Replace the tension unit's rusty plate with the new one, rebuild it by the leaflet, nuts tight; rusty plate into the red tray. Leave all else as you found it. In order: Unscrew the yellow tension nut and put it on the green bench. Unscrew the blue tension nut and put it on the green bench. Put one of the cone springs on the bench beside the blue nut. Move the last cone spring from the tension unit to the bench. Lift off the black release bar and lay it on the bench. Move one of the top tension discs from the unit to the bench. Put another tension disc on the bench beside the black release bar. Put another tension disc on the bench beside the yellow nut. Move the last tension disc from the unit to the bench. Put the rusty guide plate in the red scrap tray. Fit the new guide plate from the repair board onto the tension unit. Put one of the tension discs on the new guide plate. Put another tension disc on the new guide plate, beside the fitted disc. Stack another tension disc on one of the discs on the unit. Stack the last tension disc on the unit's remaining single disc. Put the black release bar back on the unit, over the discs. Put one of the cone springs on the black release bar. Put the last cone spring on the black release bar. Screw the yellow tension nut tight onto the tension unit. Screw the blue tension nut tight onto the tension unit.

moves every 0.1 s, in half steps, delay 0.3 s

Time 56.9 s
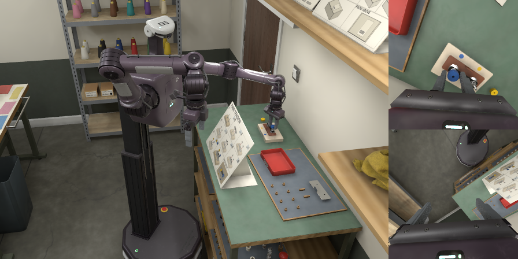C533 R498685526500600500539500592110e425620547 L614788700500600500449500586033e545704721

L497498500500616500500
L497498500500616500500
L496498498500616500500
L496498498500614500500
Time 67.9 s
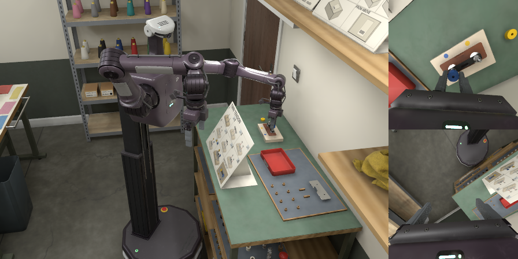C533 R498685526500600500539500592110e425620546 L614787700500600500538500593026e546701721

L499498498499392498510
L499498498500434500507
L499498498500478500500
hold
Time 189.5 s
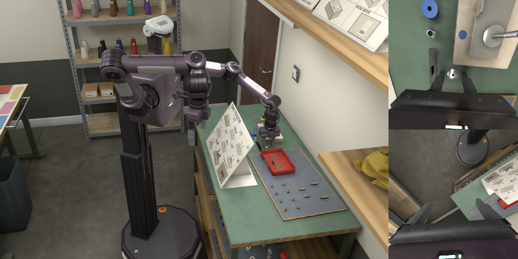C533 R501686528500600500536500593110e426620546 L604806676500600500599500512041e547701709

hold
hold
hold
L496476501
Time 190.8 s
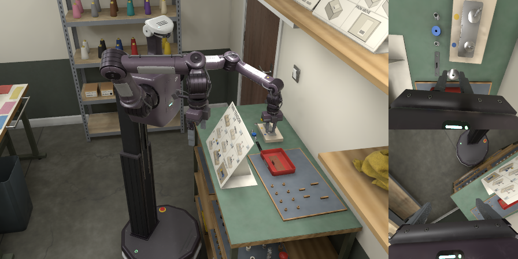C533 R500686527500600500536500593110e426620546 L608781686500600500599500512028e546688719

L507514521
L499508506
L494504499
hold
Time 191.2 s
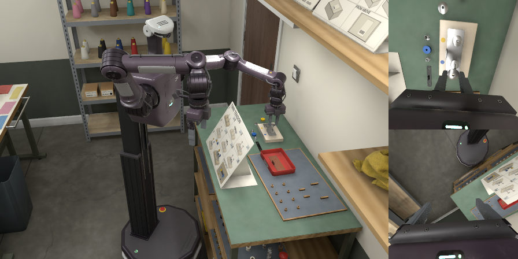C533 R501686528500600500536500593110e427620546 L614783700500600500599500512028e546689718

L497498500
hold
hold
L497500500
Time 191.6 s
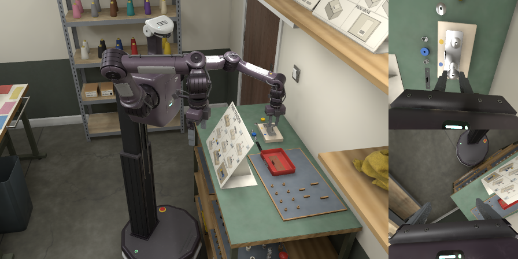C533 R501686528500600500536500593110e426620546 L614784700500600500599500512028e546690718

L497504500
L496506501
L496508501
L497508500
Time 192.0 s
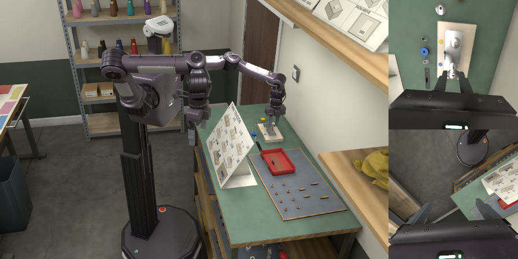C533 R501686528500600500536500593110e426620546 L614785700500600500599500512028e547690718

L497508500
L496508498
L496510498
L497510500
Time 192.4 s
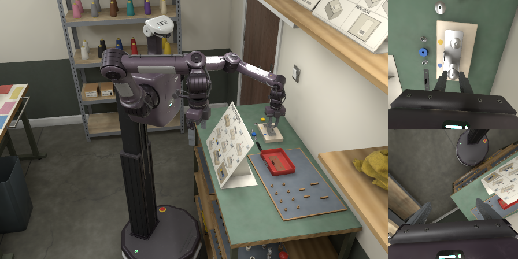C533 R501686528500600500536500593110e426620546 L614787700500600500599500512028e547691717

L497508500
L497508500
L496510501
L496516501
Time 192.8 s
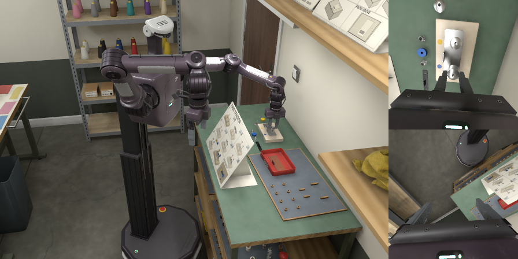C533 R501686528500600500536500593110e426620546 L614790700500600500599500512028e547693716

L497498500
hold
hold
L497496500
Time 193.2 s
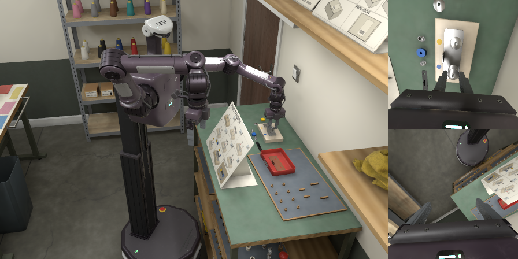C533 R500686527500600500536500593110e427620546 L614791700500600500599500512028e547693716

hold
hold
hold
L497500500
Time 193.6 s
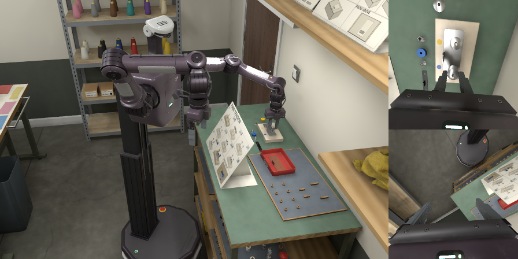C533 R501686528500600500536500593110e427620546 L614790700499600500599501512028e547693716

hold
L496500501
hold
hold
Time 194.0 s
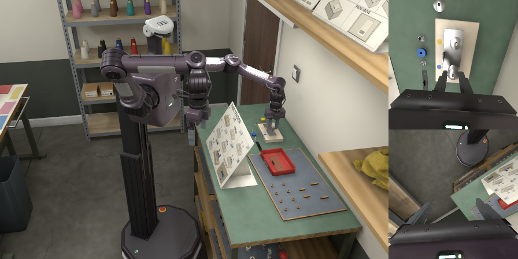C533 R501686528500600500536500593110e427620546 L614790700500600500599500512028e547693716

L494498499
hold
L496498498
L497498497
hold
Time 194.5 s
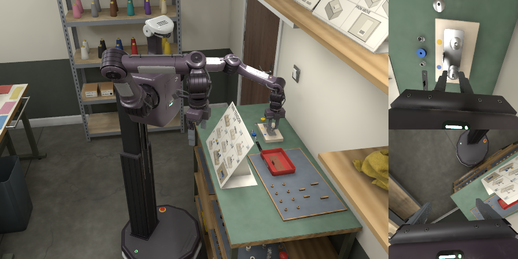C533 R501686528500600500536500593110e426620546 L614790700500600500599500512028e547693716

L499498498
hold
L498498501
hold
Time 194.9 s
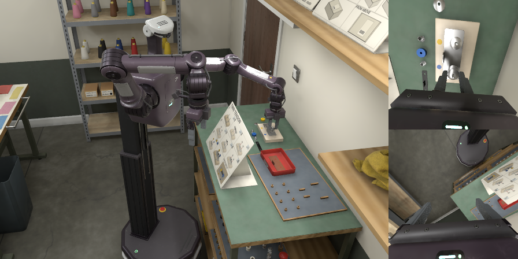C533 R501686528500600500536500593110e426620546 L614790700500600500599500512028e547693716

L497498503
hold
L494498502
L494498499
L495498497
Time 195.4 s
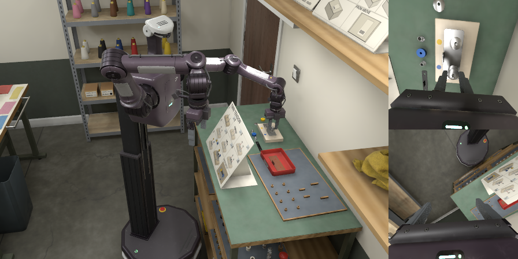C533 R501686528500600500536500593110e427620546 L614790700500600500599500512028e547693716

hold
L497498497
hold
L499498498
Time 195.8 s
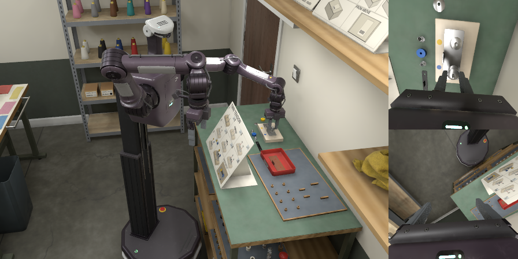C533 R501686528500600500536500593110e426620546 L614790700500600500599500512028e547693716

hold
L497502500
L497506500
L497508500
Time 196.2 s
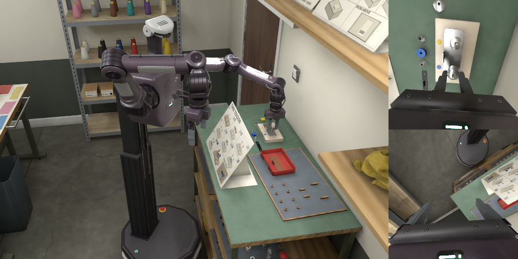C533 R501686528500600500536500593110e426620546 L614790700500600500599500512028e547693716

L497508500
L497508500
L497508500
L497510500
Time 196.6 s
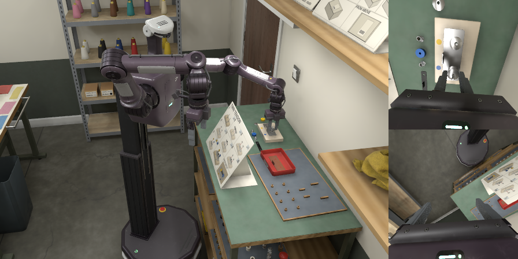C533 R501686528500600500536500593110e427620546 L614792700500600500599500512028e547694715

L497510500
hold
hold
L497500500500500500510
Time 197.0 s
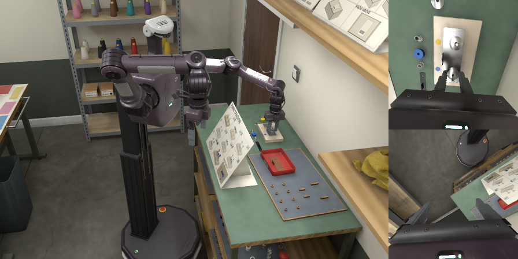C533 R501686528500600500536500593110e427620546 L614795700500600500599500512028e547696714

hold
hold
hold
L496498501
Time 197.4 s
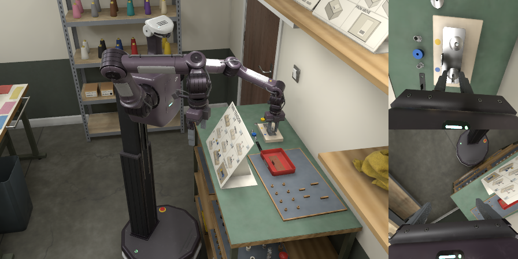C533 R501686528500600500536500593110e427620546 L614795700500600500599500512028e547696713

hold
hold
hold
L496478501
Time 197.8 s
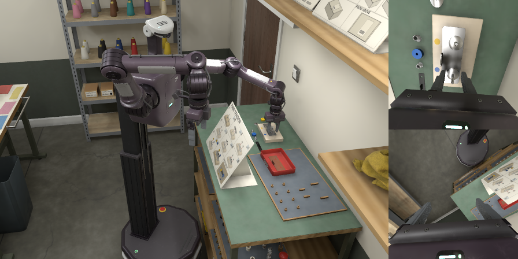C533 R501686528500600500536500593110e426620546 L614796700499600500599501512038e547696714

L497458500
L497446500
L493444504500500500503
L484454521
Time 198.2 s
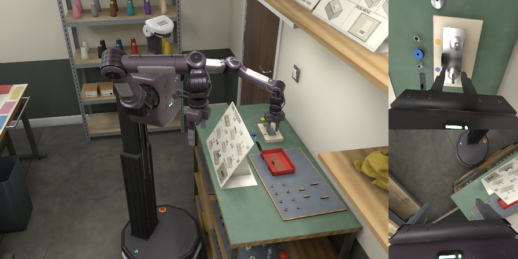C533 R501686528500600500536500593110e426620546 L614794700500600500599500512038e547695714

L474468544
L466484569
L457494587
L454498595
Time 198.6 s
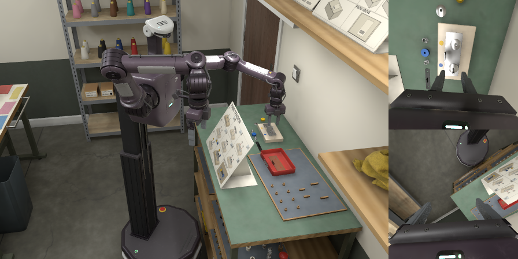C533 R501686527500600500536500593110e426620546 L613782703500600500599500512041e544689724

L455500594
L456512588
L460528580
L470550558
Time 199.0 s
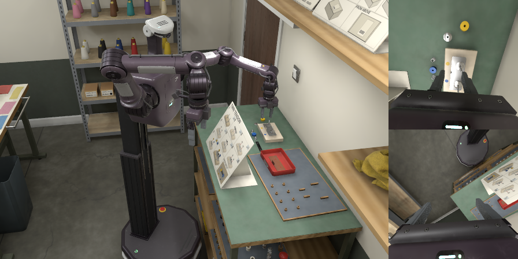C533 R501686528500600500536500593110e426620546 L605781720500600500599500512041e537687736

L484564531e502516493
L493552511e510512487
Re506500501 L497526500e506508492
L497506497500500497500
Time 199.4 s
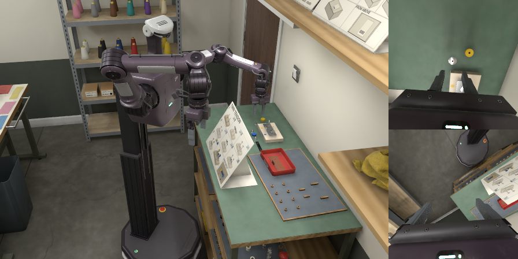C533 R501685528500600500536500593110e427620546 L597790738500600500599500512041e530690743

hold
hold
L497498500500500500500
hold
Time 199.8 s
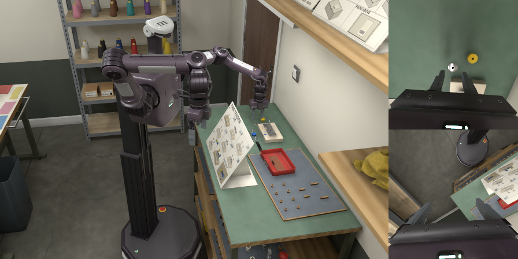C533 R501685528500600500536500593110e427620546 L597795738500600500599500512041e530691743

L499502498
L497518500
L496536498
L496542498
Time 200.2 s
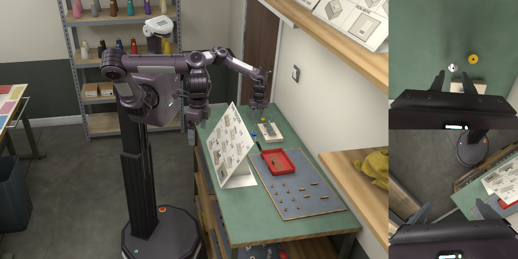C533 R501685528500600500536500593110e427620546 L597796739500600500599500512041e530691743

L499538498
L497524500
L496510498
L499502498
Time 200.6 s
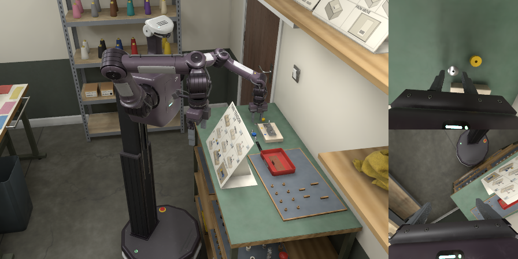C533 R501686528500600500536500593110e427620546 L597804738500600500599500512041e533695739

hold
hold
L497496500500500500476
hold
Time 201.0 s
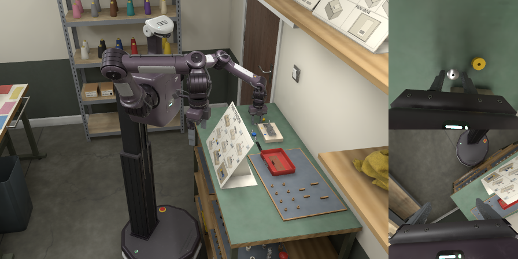C533 R501686528500600500536500593110e427620546 L597807738500600500599500512041e533696739

hold
L496498498
hold
hold
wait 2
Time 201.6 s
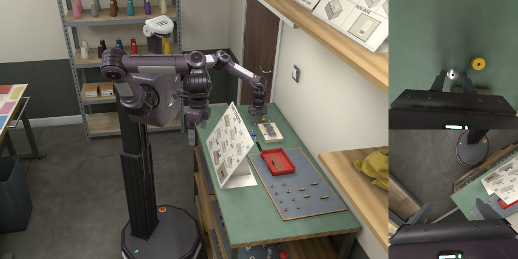C533 R501686528500600500536500593110e427620546 L597806738500600500599500512029e533696739

L497474500
L497448500
L501420494
L504404486
L520408468
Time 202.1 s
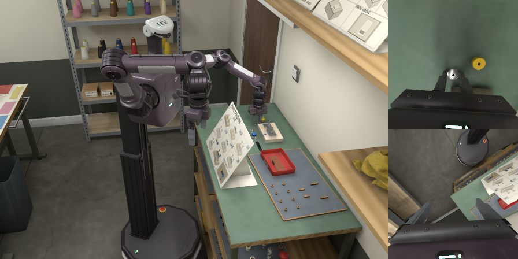C533 R501686528500600500536500593110e427620546 L597803738500600500599500512028e532693741

L535426448
L550456428e554488443
L555486421
L546504436
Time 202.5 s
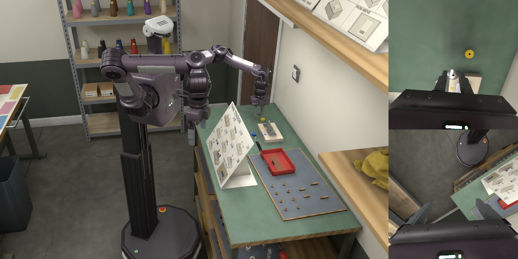C533 R500685528500600500536500593110e427620546 L600784734501600500599499512028e532688741

L525516458
L509514482
L497508497
L496504501
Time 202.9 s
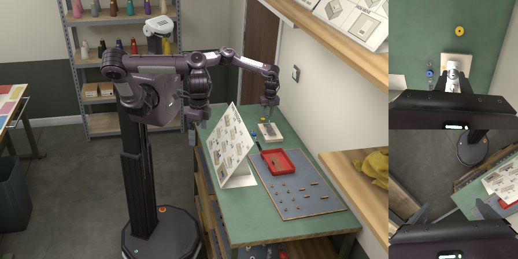C533 R501686527500600500536500593110e427620546 L610782720500600500599500512028e541688730

hold
hold
hold
hold
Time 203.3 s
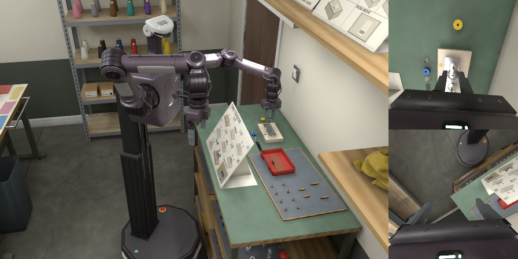C533 R500685528500600500536500593110e426620546 L612784718500600500599500512028e542689727

L497498500
L497502500
L496506498
L496508498
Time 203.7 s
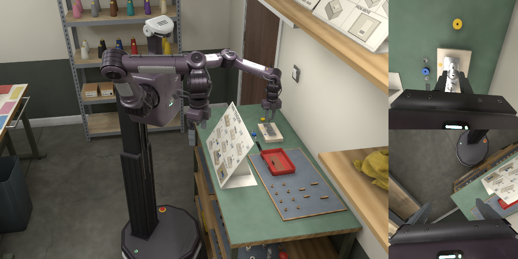C533 R501686528500600500536500593110e426620546 L612785718500600500599500512028e542689727

L497508500
L496508501
L494508499
L496508498
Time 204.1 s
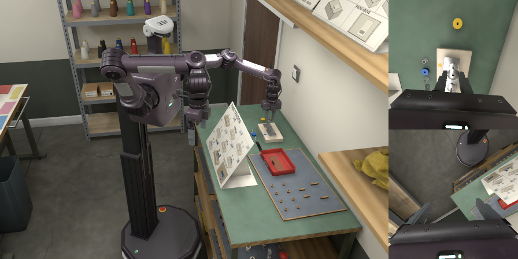C533 R501686528500600500536500593110e426620546 L612786718500600500599500512028e543690726

L497508500
L497510500
L497510500
L496510498
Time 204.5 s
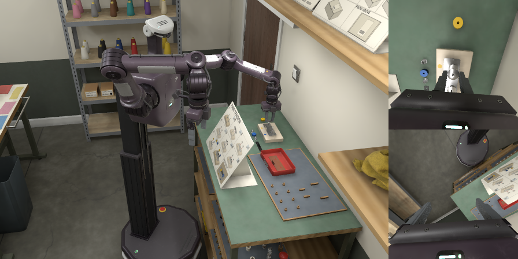C533 R501686528500600500536500593110e426620546 L612789718500600500599500512028e543692726

L497514500
L498496501
hold
hold
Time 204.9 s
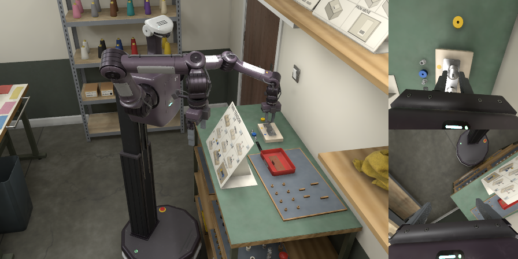C533 R500686528500600500536500593110e427620546 L612791718500600500599500512028e543693724

hold
hold
hold
hold
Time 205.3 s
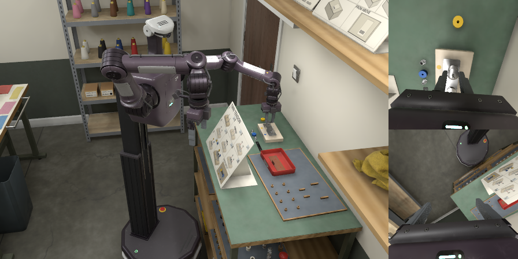C533 R501686528500600500536500593110e426620546 L612790718500600500599500512028e543692725

L497500500
hold
hold
L496498501
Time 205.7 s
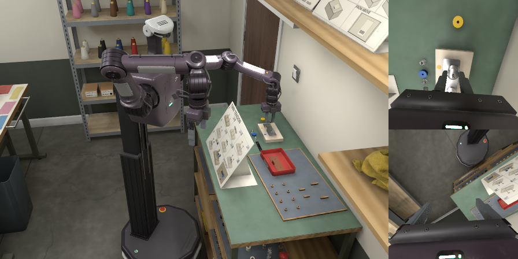C533 R501686528500600500536500593110e427620546 L612790718500600500599500512028e543692725

hold
L494498499
hold
L496498498
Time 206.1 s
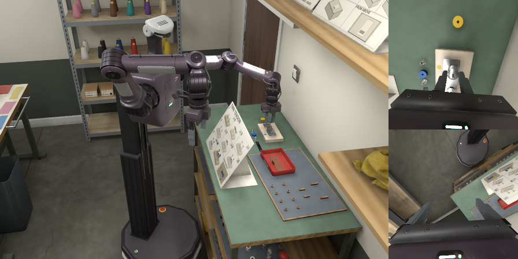C533 R501686528500600500536500593110e427620546 L612790718500600500599500512028e543692725

hold
L497498497
L499498498
hold
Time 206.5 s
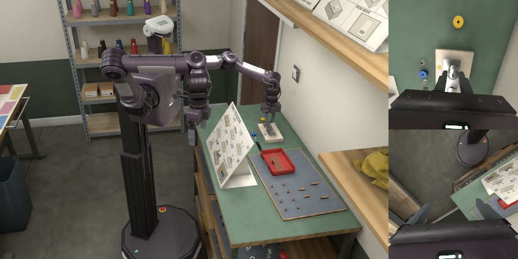C533 R501686528500600500536500593110e426620546 L612790718500600500599500512028e543692725

L498498501
L497498503
hold
hold
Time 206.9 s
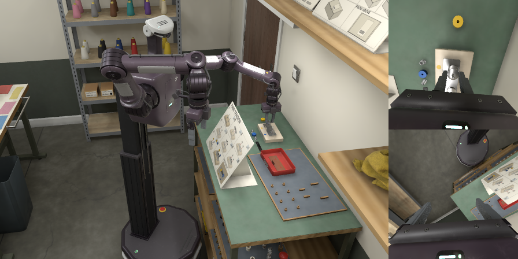C533 R501686528500600500536500593110e426620546 L612790718500600500599500512028e543693725

L494498502
L493498501
L494498499
L496498498
